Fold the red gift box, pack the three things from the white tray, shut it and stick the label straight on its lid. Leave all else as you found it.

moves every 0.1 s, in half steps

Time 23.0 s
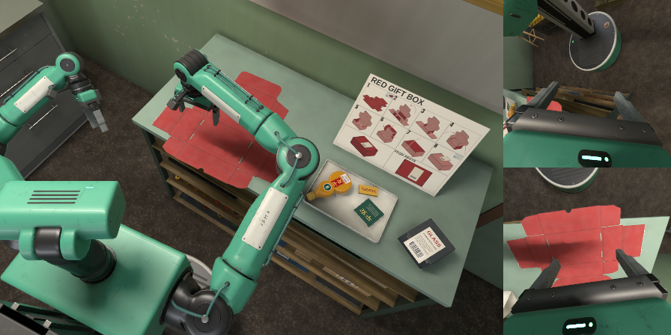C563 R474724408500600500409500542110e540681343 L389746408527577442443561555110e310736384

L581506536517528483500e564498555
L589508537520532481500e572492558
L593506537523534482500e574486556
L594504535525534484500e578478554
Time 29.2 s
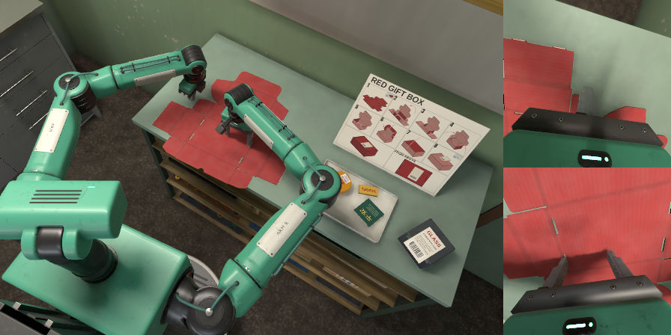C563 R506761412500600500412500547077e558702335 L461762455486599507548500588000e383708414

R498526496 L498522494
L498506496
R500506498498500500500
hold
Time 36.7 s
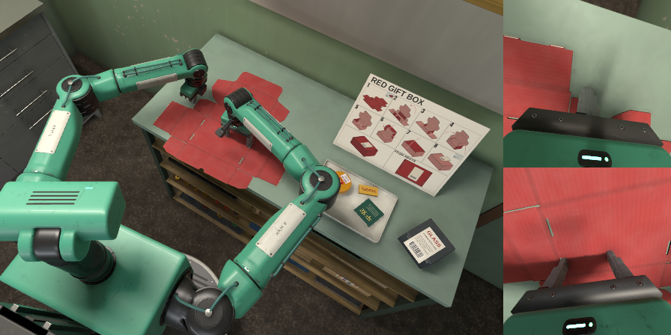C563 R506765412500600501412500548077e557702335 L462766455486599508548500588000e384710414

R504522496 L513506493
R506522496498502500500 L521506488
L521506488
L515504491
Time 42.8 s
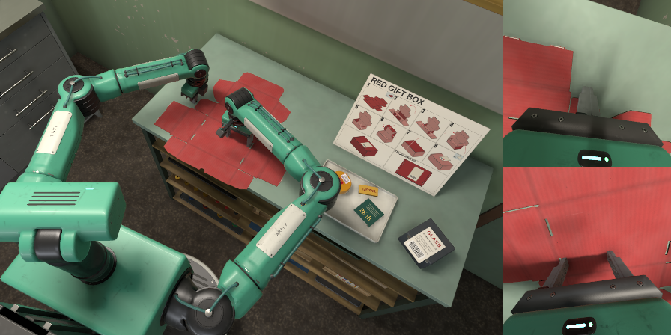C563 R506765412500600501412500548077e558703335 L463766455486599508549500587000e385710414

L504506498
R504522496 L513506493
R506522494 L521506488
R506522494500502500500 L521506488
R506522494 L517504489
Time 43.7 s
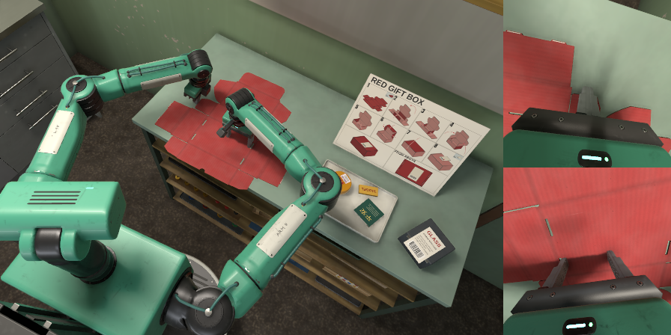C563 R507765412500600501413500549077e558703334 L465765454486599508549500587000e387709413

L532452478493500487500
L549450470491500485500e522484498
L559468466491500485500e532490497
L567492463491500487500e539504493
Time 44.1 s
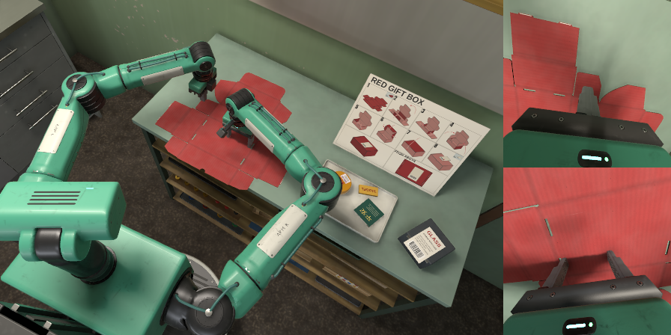C563 R507765412500600501413500549077e558703334 L475755448496600503549500587000e391706413

L565522463495500492500e547520494
L557542468e543524493
L538550477
L519542487
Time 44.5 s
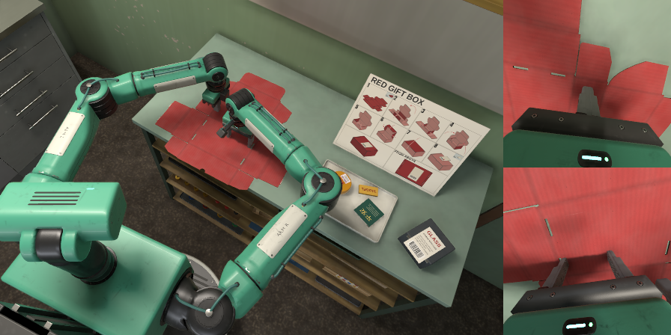C563 R507765412500600501413500549077e558703335 L486761442499600500549500587000e399710412

L500500500
L481460509502500502500
L452442518504500504500
L427446516504500506500
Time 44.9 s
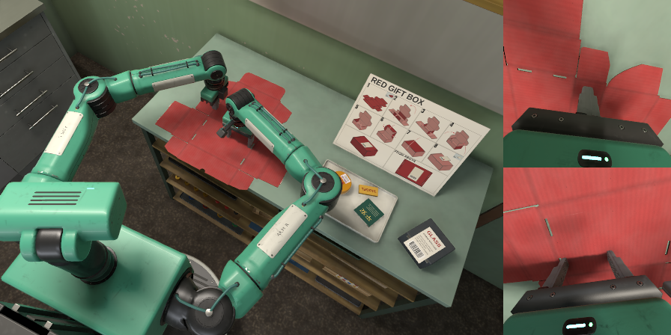C563 R507765412500600501413500549077e558703335 L482757443498600502549499587000e395708412

L419464480500500502500e423482512
L427480438498500498500e411490509
L439492411496500496500
L451500402494500498500
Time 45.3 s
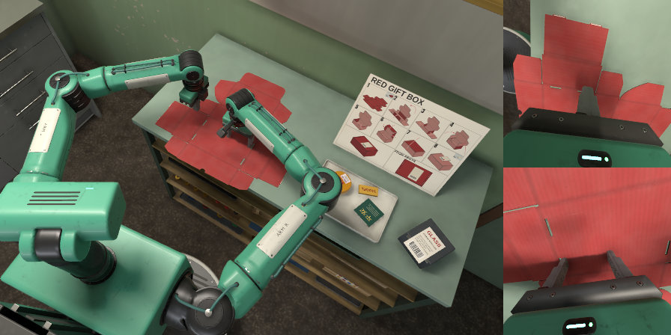C563 R507765412500600501413500549077e558703334 L466752433499600502549499587000e376706414

L468506395494500500500
L481514388494500502500
L491516387492500503500e494508500
L497518389492500503500e506506500
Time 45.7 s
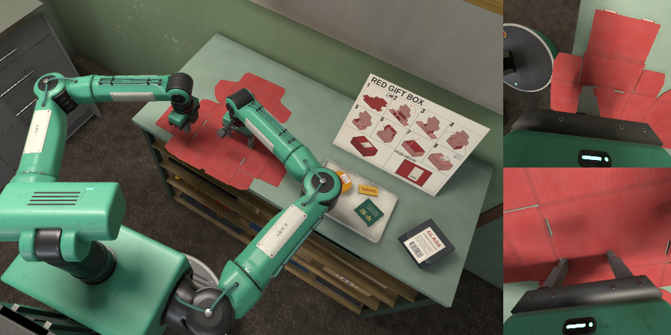C563 R507765412500600501413500549077e558703334 L461754410498600498549503587000e370708414

L499520390494500504500
L497522389494500504500
L499526408494500504500
L501530432494500502500
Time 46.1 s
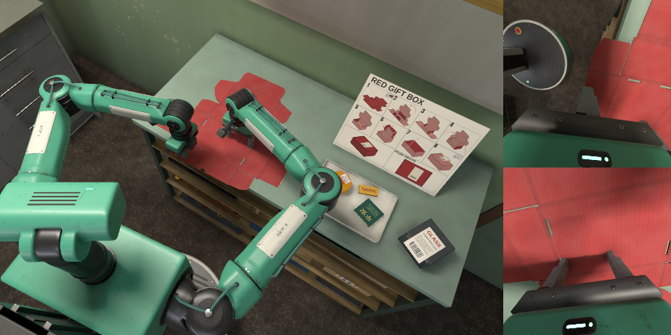C563 R507765412500600501413500549077e558703335 L460758389496600495549506587000e373711414

L503540464496500502500
L503544490
L502530502
L502510502
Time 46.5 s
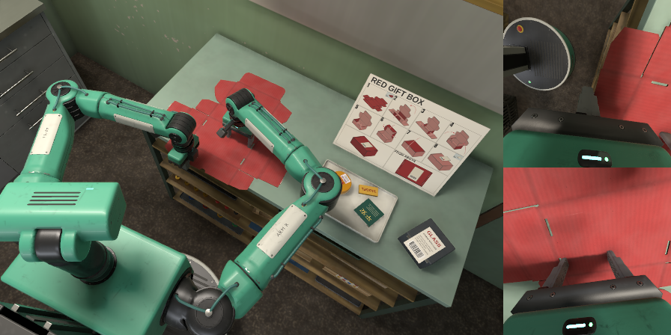C563 R507765412500600501413500549077e558703335 L460766383495600493549509587000e374716414

hold
hold
L500470504e502478500
L499442514
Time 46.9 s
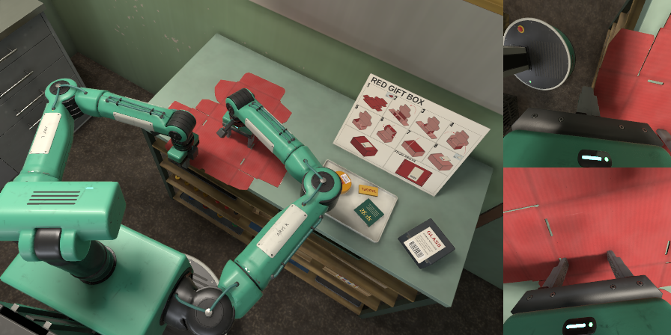C563 R507765412500600501413500549077e558703335 L460762384495600493549509587000e374714414

L496446548502500498500
L492468582504500498500
L490478600504500498500
L490482604504502496500
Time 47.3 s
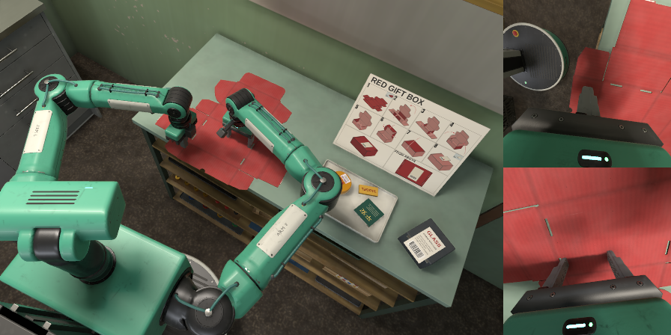C563 R507765412500600501413500549077e558703335 L458755402497600495549506587000e369710414

L490484604506500496500
L490484604506500498500
Re498510502 L494488606506500498500e498486500
L498494606506500500500
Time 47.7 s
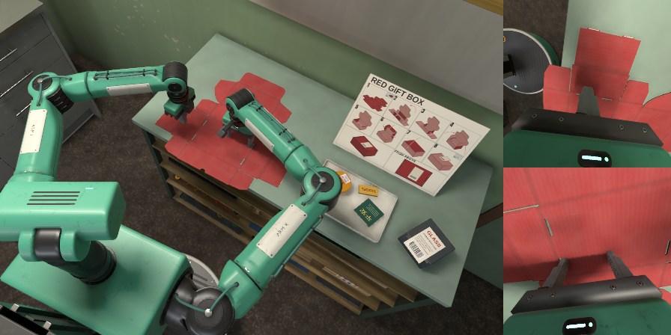C563 R507765412500600501413500549077e558702334 L457752425499600499549502587000e366708413

L506502603508500505500
L516512602509502509500
L524522598511502513500
L527528590511500515500e578494500
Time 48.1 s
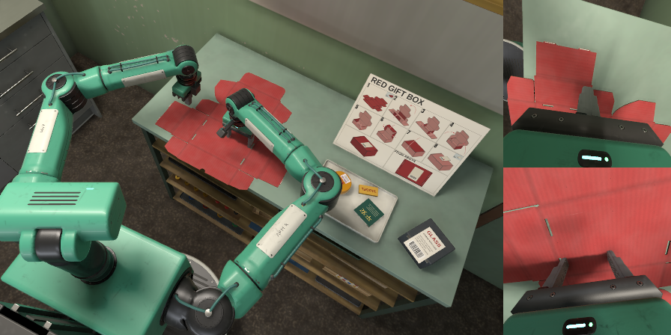C563 R507765412500600501413500549077e558702334 L460755447491600504550501587000e375707414

L525536566509500513500
L521540542507500509500
L517546519
L516540501
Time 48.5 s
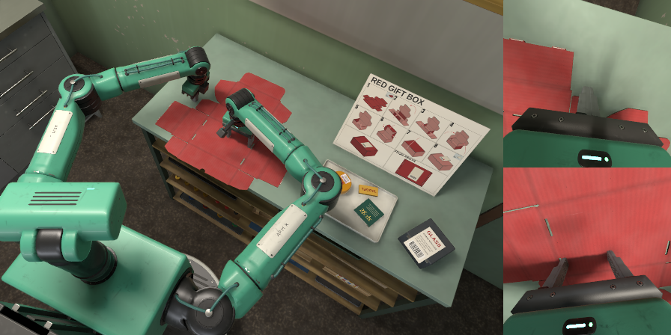C563 R507765412500600501413500549077e558702334 L464763455486599507550500587000e386709413

L517524489
L521508486
hold
L513504493
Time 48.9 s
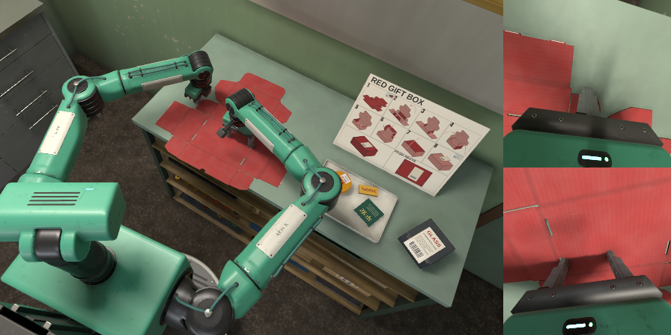C563 R507765412500600501413500549077e558702334 L466766454486599508549500587000e388710413

L511504493
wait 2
L511500493
L513494491
L515486491498500496500
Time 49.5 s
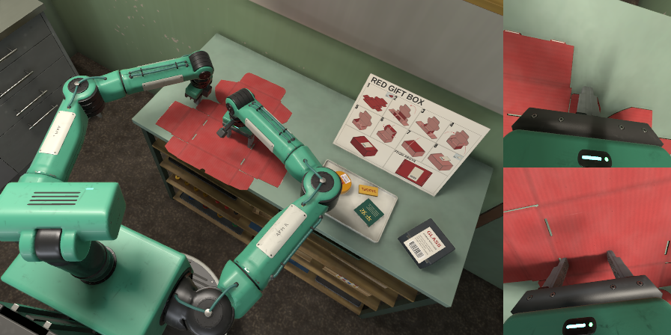C563 R507765412500600501413500549077e559702334 L466765454485599509550500587000e389710413

L513478489496500496500
L515472489496500494500
L517472487495502492500
L515480487
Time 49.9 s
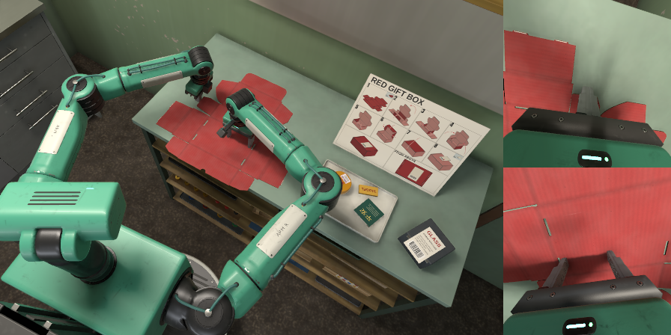C563 R507765412500600501413500550077e559702334 L468760453488599507550500587000e389708413

L511494491
hold
hold
L525484484494500494500
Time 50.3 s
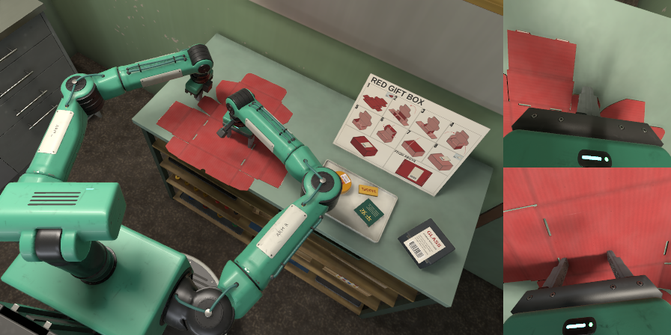C563 R507765412500600501413500550077e559702334 L468759453489599507550500587000e389708413

L544468473493500487500
L565476459491500483500e530494496
L574500456491500485500
L572530457
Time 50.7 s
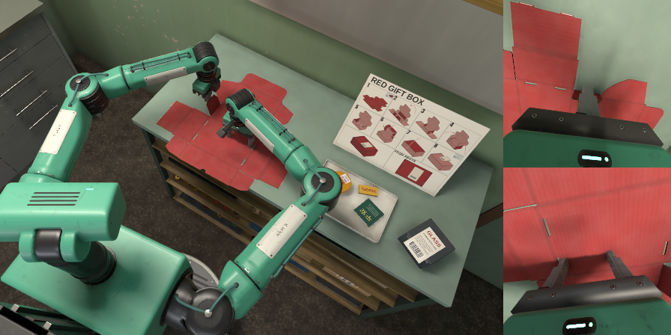C563 R507765412500600501413500550076e558702334 L477754447497600502550500587000e394707412

L557544466
L538548477498500498500
L519540487
L500502500500500500500
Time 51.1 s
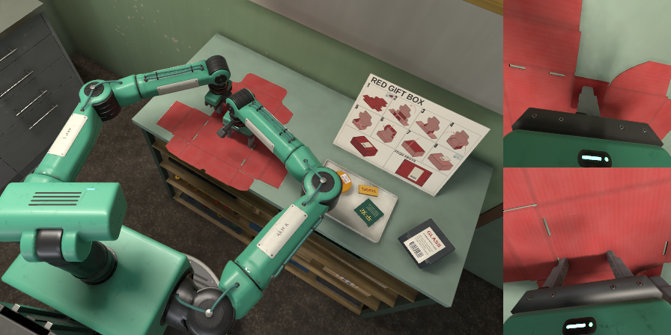C563 R507765412500600501413500550076e558702334 L488764441500600500550500587000e400712411

L483460509502500502500
Re498514504 L452440518504500504500e467464507
L427446516504500506500e441466509
L417462481500500502500e417480512
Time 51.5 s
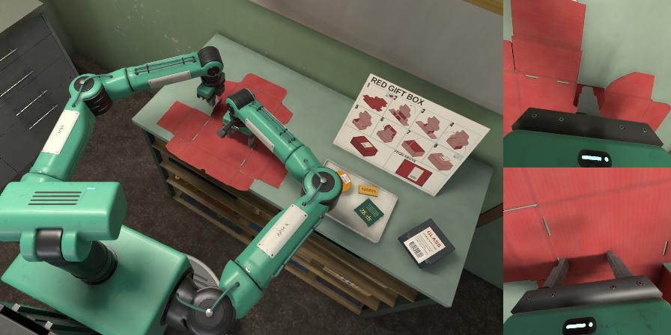C563 R507765412500600501413500550076e558703334 L481755443497600502550500587000e393706413

L427480438498500498500
L439490413496500496500
L450500400494500498500
L466508393494500500500
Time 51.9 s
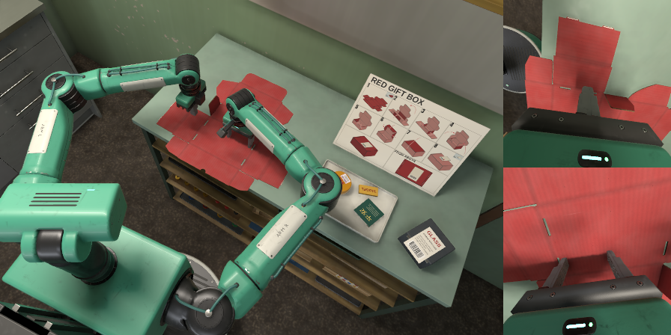C563 R507765412500600501413500550076e559703334 L466751430499600501550500587000e374707414

L481514390494500502500e474512500
Re498506504 L489516387492500503500e492508499
L495518387492500503500e508512501
L497522387494500504500e512516501
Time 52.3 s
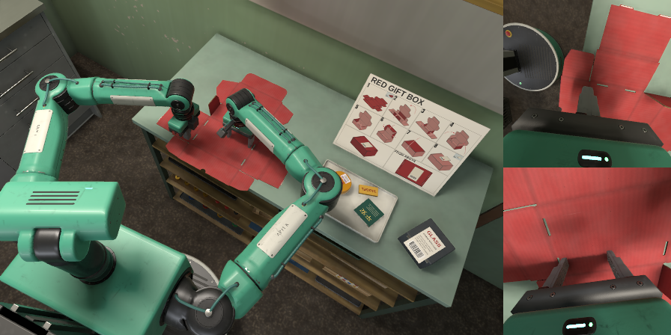C563 R507765412500600501413500550076e558703334 L461754403498600497549504587000e371709414

L498520392494500504500e518512501
L499526410494500504500
L501536434
L502542470
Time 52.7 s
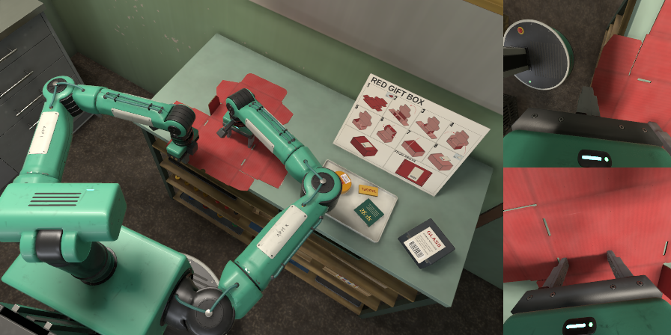C563 R507765412500600501413500550076e558703334 L460760384495600494549508587000e374712414

L506544496
L509528513498500500500
L511510519
L509500517
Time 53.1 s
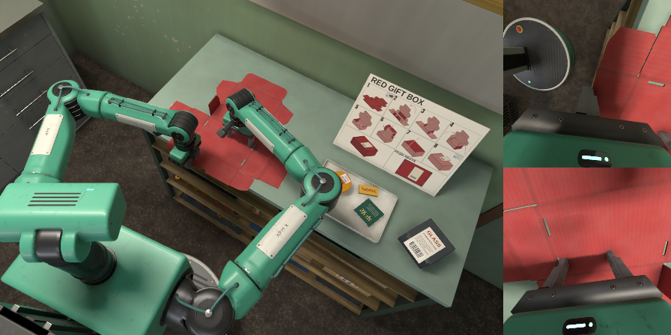C563 R507765412500600501413500550076e558703334 L461766384495600492549509587000e375716414

hold
hold
hold
L508492507502502498500
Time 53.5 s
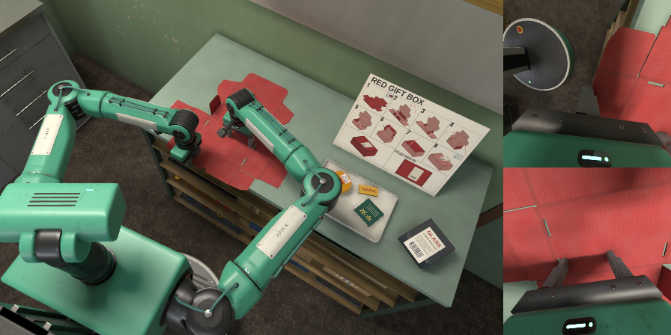C563 R508765412500600501413500550077e558703334 L462766385495600492550510586000e375716414

L509484509502504498500
R498522496 L511472511500502494500
L513460513501500490500
L516450523499500484500
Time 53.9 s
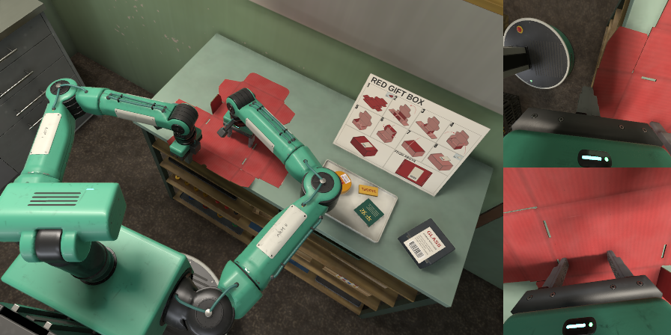C563 R508765412500600501413500550077e558703334 L463761387497600491551509585000e375714414

L523444534498498478500
L534450553498498474500
L543470568498498474500e486504499
L546500576498498478500e492510499
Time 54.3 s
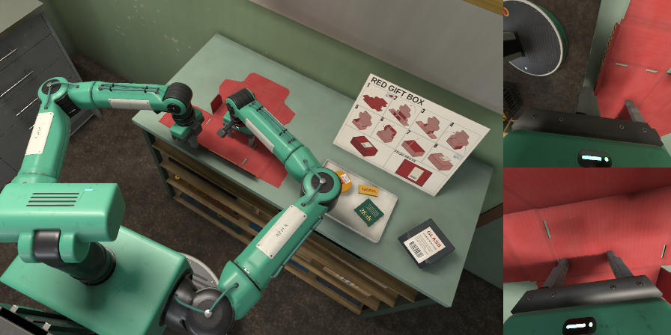C563 R508765412501600501413500550077e558703335 L470751398515598488552502585000e371713414

L544526574499498484500e508524499
L536532559e518526499
L523528540e518516499
L504508506502500502500e508500501
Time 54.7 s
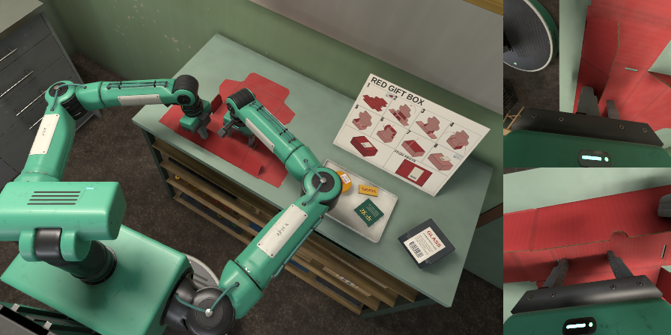C563 R508765412500600501413500550077e558703334 L476756408520597487552500585000e373716414

L484482473502500506500
L466476445503500514500
L453486432508500523500
L434506451517500517500
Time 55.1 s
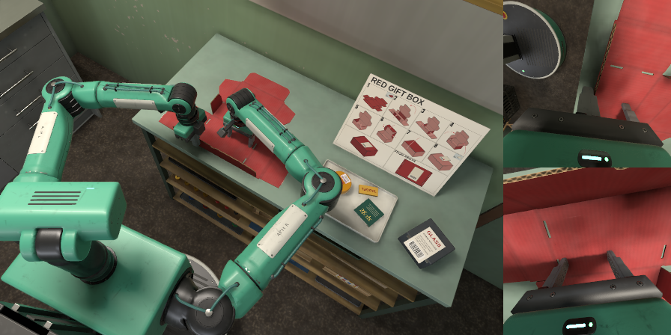C563 R508765412500600501413500550077e559703334 L468753397508599492552502585000e373712414

L415522481525498508500
L401532504530498498500e407496489
L403532514533500493500
L417526514529500492500
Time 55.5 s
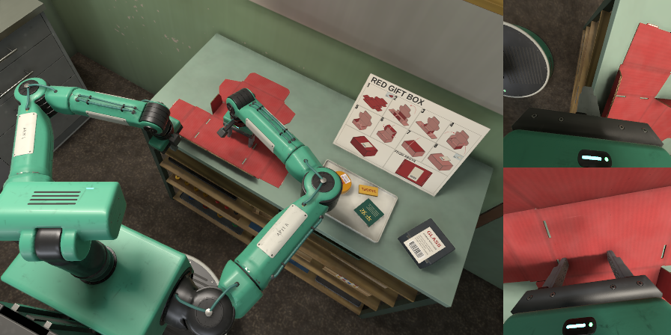C563 R508765412500600501413500550077e559703334 L450759398510599512551484585000e355712411

L437522511521500494500
L467512505512500497500
L490504501
hold
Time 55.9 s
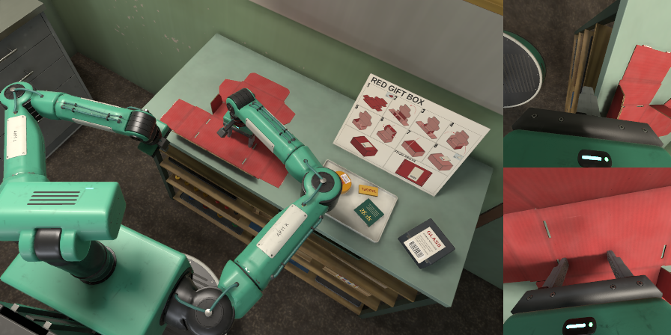C563 R508765412500600501413500550077e559703334 L442762399513596523550474583000e344713409

hold
L514500521
L527500544
L534500553500502500500
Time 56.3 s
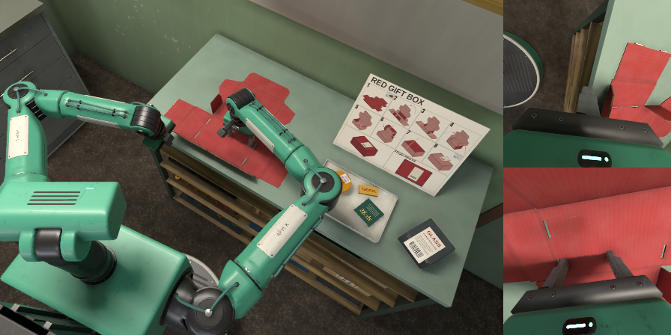C563 R508765412500600501413500550077e558703334 L445762406513597522550474583000e347713409

L534498553
L528498550498502500500
L526498548494500500500
L533498545488502499500
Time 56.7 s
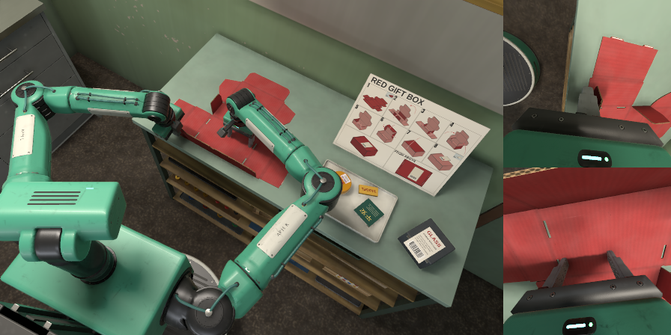C563 R508765412500600501413500550077e558703334 L452762416513597519551477583000e351714411

L543498539480502498500e541502509
L556498528472502500500e561498513
L565496513468502503500e577504512
L567498491471500506500e583508511
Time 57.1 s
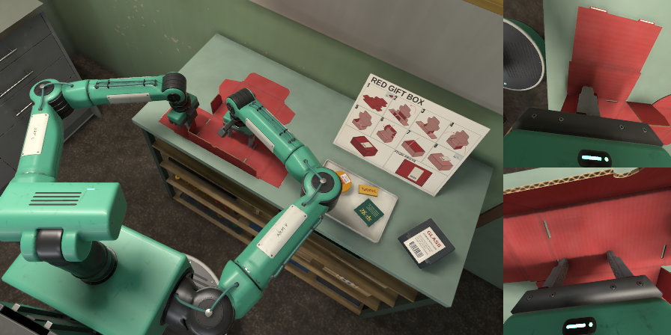C563 R508765412500600501413500550077e558703334 L462762421512599500553494585000e363714413

L562498473477500506500
L548500456486500505500
L534496447
L516500445
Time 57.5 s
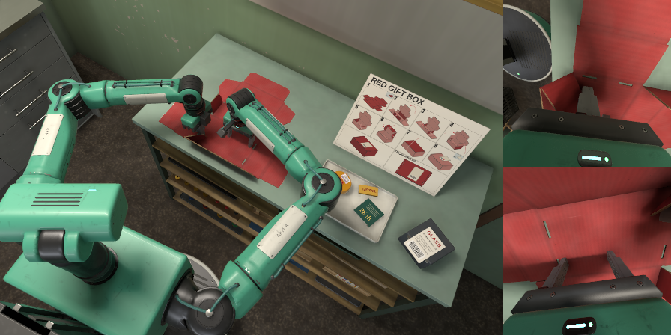C563 R508765412500600501413500550077e558704334 L473762412509599489553505585000e376715414

L504500454
L498500474
hold
hold
hold
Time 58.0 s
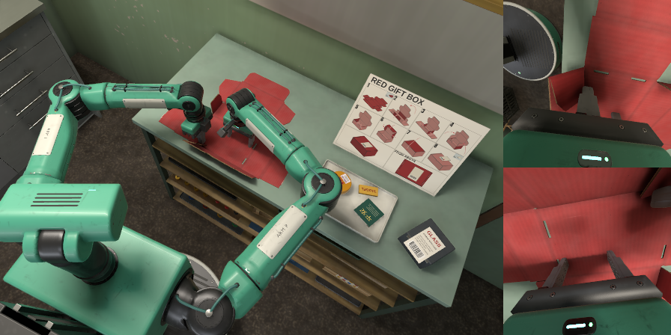C563 R508765412500600501413500550077e559704334 L473762407509599489553505585000e376716414

L500500524
L504498550
L519494564506500502500
L533488567512500505500
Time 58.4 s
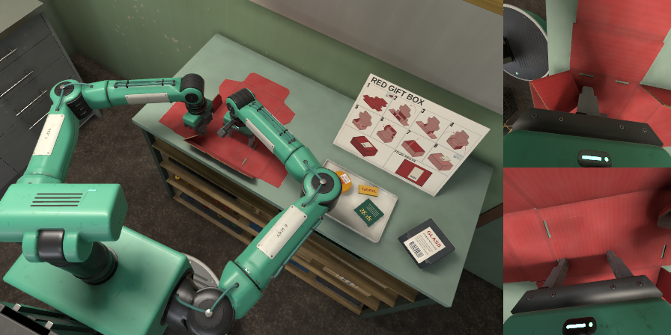C563 R508765412500600501413500550077e559704334 L475761416508599490553504585000e379715414

L536488555512500505500
R498518494 L529490540510500503516
R504500494498500500500 L515496515506500502500
R515478491498504500488 L504500494504500504531
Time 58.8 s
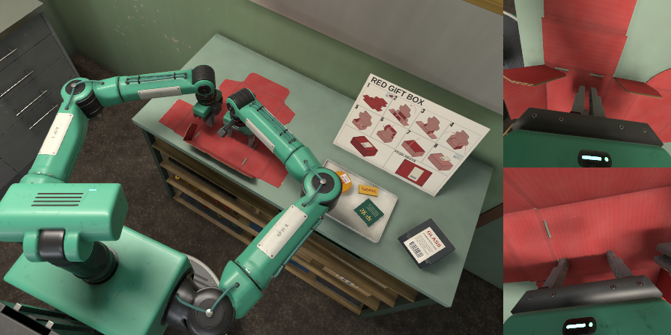C563 R508765412500600501413500550077e559704334 L481759425506600496553500585010e386713413

R526452478 L499502482504500504500
R529434462500504500484 L498500480504500504516e504490500
R530436450 L498502480504500504500e506492500
R528442448500500500491 L497502482504500502515
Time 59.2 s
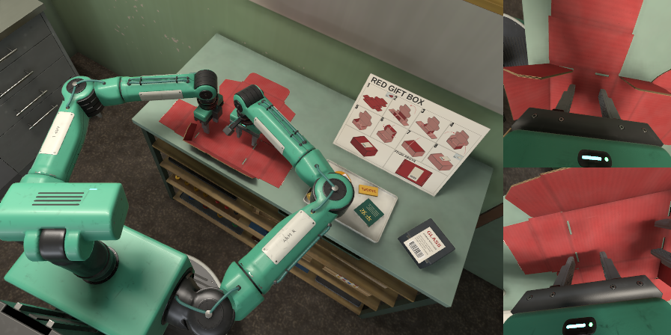C563 R514753405500600501415500553049e565698327 L481760422502600499552500585047e387711413

R524454454 L497504482502500504500
R517468461500500500493 L499504482502500504500
R503480456504500496500e521482468 L505508486
R488488443508500495488 L509510491
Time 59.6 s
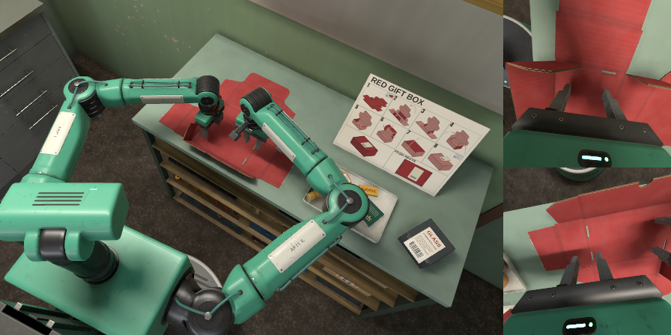C563 R518746396501600502415500553033e571694319 L481762418500600500553500585062e389711413

R478490422511500493500 L509512491
R475490408515500491488 L509514493
R472490399517500489500 L504516494
R472492399517500489492e522484452 L500518496
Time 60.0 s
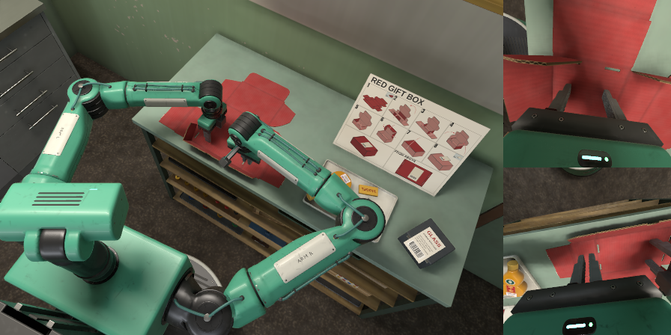C563 R513744377508599513415500553009e577692308 L483765417500600500552500585062e390713413

R473506410515500489500 L498518498
R478526426511500493500 L498522498
R487552457506500496500
R495570484
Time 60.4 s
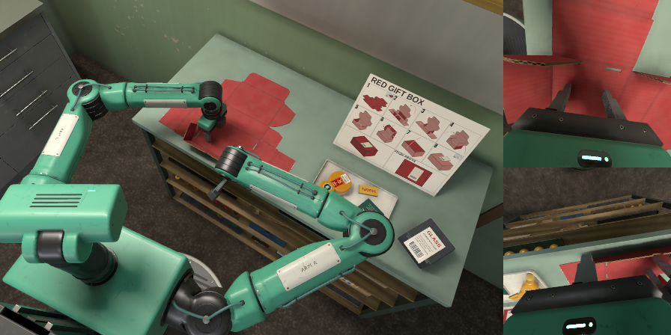C563 R508749361514596523415500553000e580692302 L483765417500600500552500585062e391714413

R498570498
R498556500
R500532500
R500510500
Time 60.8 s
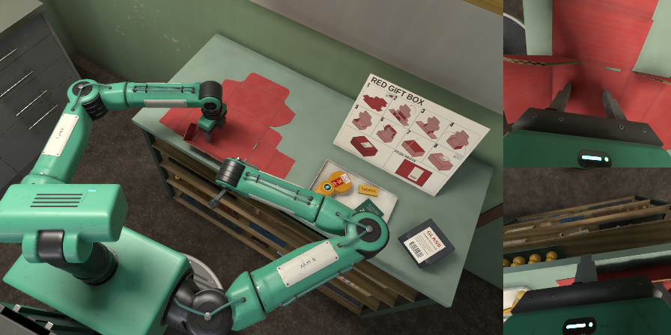C563 R508761361514596522415500553000e581699303 L483765417500600500552500585062e391714413

hold
hold
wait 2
R500500502
hold
